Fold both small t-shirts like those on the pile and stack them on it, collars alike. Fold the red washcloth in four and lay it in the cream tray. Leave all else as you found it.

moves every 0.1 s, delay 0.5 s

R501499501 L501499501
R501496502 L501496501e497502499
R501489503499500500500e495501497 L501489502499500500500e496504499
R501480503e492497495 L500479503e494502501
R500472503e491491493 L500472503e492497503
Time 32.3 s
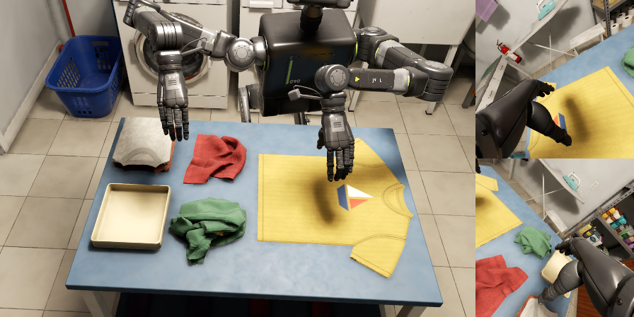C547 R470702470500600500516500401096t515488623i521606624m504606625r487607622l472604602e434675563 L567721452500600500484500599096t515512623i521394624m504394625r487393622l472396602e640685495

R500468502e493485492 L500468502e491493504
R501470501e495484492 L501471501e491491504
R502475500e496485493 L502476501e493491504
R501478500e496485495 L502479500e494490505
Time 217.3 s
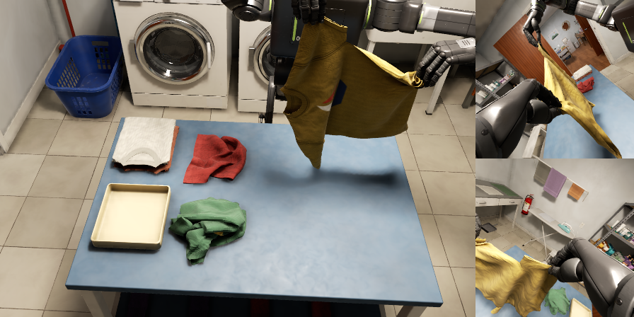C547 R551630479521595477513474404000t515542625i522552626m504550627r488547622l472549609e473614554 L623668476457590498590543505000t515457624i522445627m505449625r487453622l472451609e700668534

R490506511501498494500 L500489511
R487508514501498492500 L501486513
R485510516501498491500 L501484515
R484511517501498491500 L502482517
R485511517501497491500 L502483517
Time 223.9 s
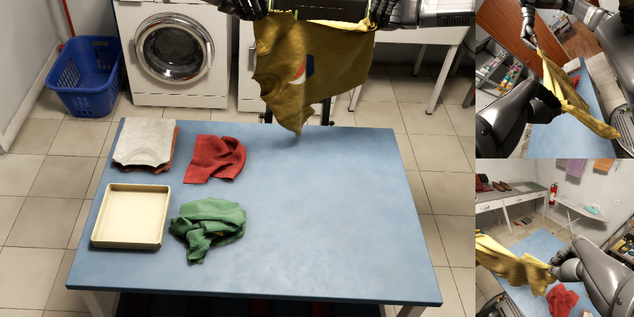C547 R521641506540591512530499405000t515542625i522552626m504550627r488547622l472549609e444640568 L602656526483598495595517527000t515457624i522445627m505449625r487453622l472451609e699654539

hold
R500503498 L501502498
R501506496499500500500e499501502 L502506496
R502511493498500500500e498503502 L503511493500500501500
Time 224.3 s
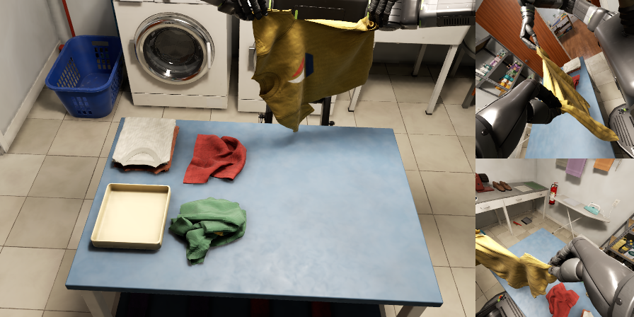C547 R521641506540591512530499405000t515542625i522552626m504550627r488547622l472549609e444640568 L602657526483598495595517527000t515457624i522445627m505449625r487453622l472451609e699654540

R503514490497500499500e498504501 L503515490
R504519488497500499500 L505519487499500502500
R505522485496500500500 L506521485499500502500
R506522484496500500500 L507523483499500502500
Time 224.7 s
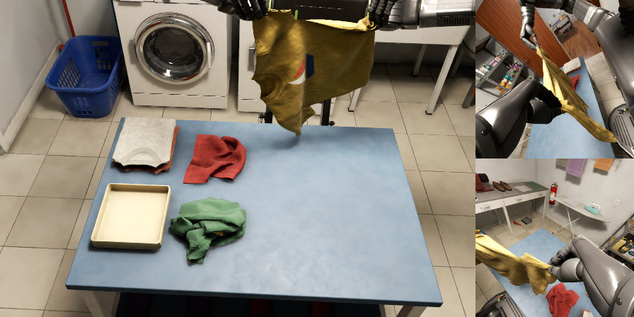C547 R521642505540591512530499405000t515542625i522552626m504550627r488547622l472549609e444640568 L602658526483598495595518527000t515457624i522445627m505449625r487453622l472451609e700655540

R507520484496500500500 L507523482500500502500
R507519484496501500500 L508522481499500502500
R508519484496501500500 L508521480499500502500
R508517484496502501500 L509520480499500502500
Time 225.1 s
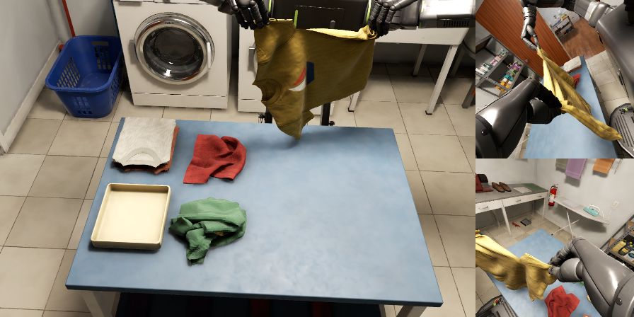C547 R522648502541591509530496405000t515542625i522552626m504550627r488547622l472549609e443642568 L604663522481598495594520527000t515457624i522445627m505449625r487453622l472451609e702661543

R508517484497502501500 L509520480500500502500
R508516484497502501500 L509520480499500502500
R508517483497502500500 L509520479499500502500
R507516484496502500500e504497493 L508520479499500503500
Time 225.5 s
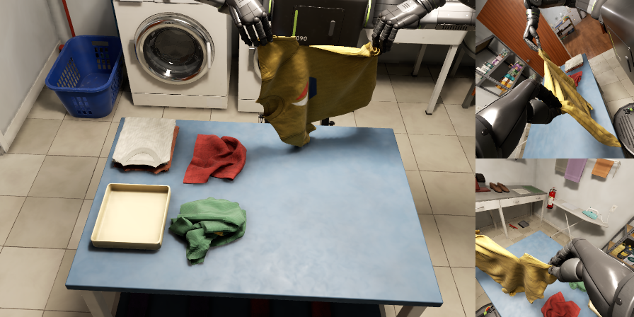C547 R525656495541591503530490405000t515542625i522552626m504550627r488547622l472549609e443644565 L606672515478597494594523526000t515457624i522445627m505449625r487453622l472451609e705667547

R507516484496502500500 L508520479499499503500
R507515484496502500500 L508520480499499503500
R507515484497503500500 L509519480499500503500
R507516484497503500500 L509520479499500503500
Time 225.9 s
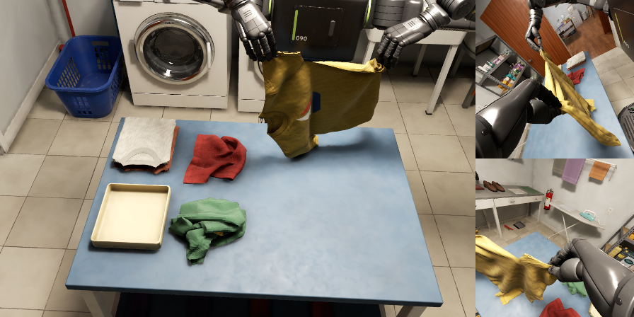C547 R528663489539592499528487405000t515542625i522552626m504550627r488547622l472549609e444644561 L610681507475597493593526526000t515457624i522445627m505449625r487453622l472451609e706671550

R507515484497502500500 L508519479499500503500
R508515484496502500500 L508520479499500502500
R507515484496502501500 L507519479499500502500
R507515485497503501500 L507519479499500502500
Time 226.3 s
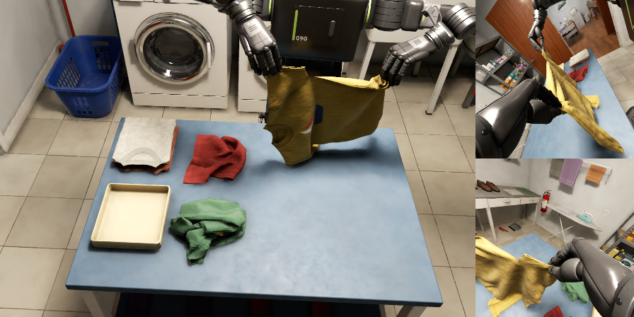C547 R532670482539592493525482405000t515542625i522552626m504550627r488547622l472549609e446643558 L613689499471596492592530526000t515457624i522445627m505449625r487453622l472451609e707673553

R507515485497503501500 L507520480499500502500
R507514485496504501500 L507520480499499502500
R507515486496504501500e509497487 L507520480499499502500
R507514486496504502500 L507519479499500503500
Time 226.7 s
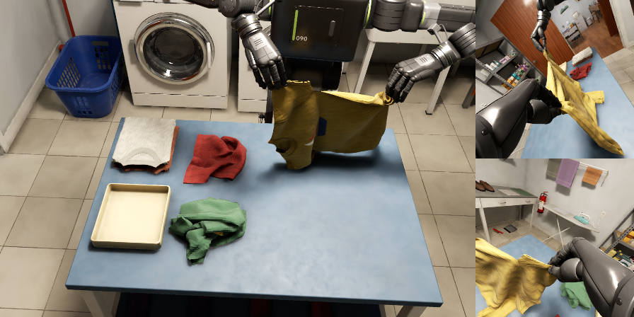C547 R535677475538591487522478405000t515542625i522552626m504550627r488547622l472549609e448643553 L616697490467594491591534525000t515457624i522445627m505449625r487453622l472451609e706674552

R506514486497504502500 L507520480
R506514485497504502500 L506519479499500502500
R506514485497503501500 L505519479
R506514486497503501500 L505520479499500502500
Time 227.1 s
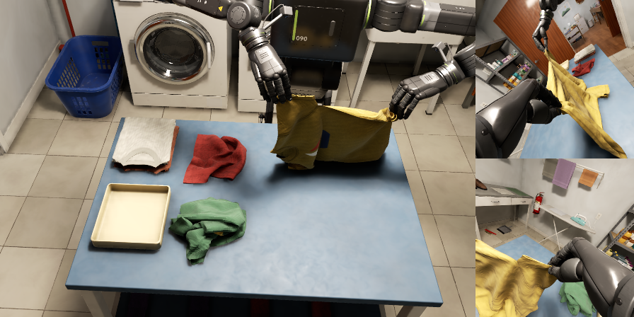C547 R538682470536591482518474405000t515542625i522552626m504550627r488547622l472549609e452642547 L619704482465593490590537526000t515457624i522445627m505449625r487453622l472451609e706675550

R506513486497503502500 L505520480e496499486
R506513486497504502500 L506519480e495501487
R506513487497503502500 L505518479499499501500e494503485
R505513487497503501500 L505520479e493507484
